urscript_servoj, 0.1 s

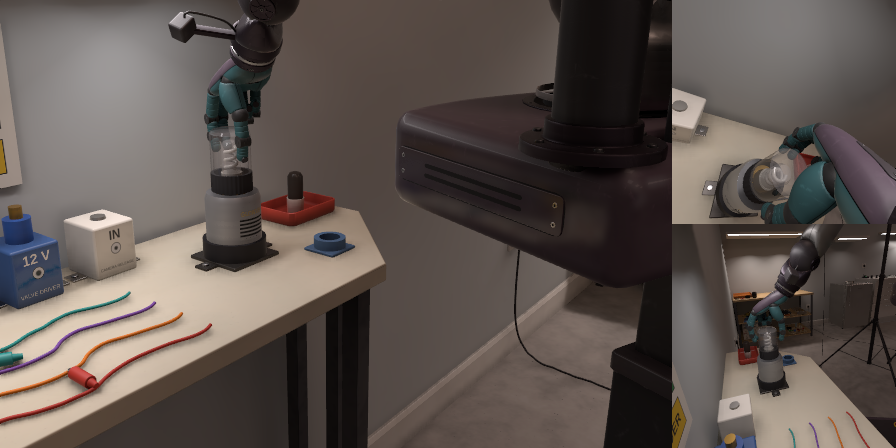R joints -34 41 -20 106 -34 1 57, 575 143 164, -1 -1 -100, 100 -2 -1, 64, tips 15 7 124, 24 86 125, 6 86 126, -10 40 66, -21 39 60. Torso joints 774. Camera -376 526 386, 82 -48 -31, -50 -86 0
servoj([-0.5952, 0.7191, -0.3572, 1.8436, -0.5849, 0.0213, 0.9877])
rq_move(84)
set_thumb([0.015, 0.007, 0.124])
set_index([0.024, 0.086, 0.125])
set_middle([0.006, 0.086, 0.126])
set_ring([-0.010, 0.040, 0.066])
set_little([-0.021, 0.039, 0.060])
set_torso([0.774])

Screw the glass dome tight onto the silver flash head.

servoj([-0.2253, 0.6811, 0.0063, 1.8479, -0.8215, -0.0414, 0.7773])
rq_move(85)
set_thumb([0.015, 0.006, 0.124])
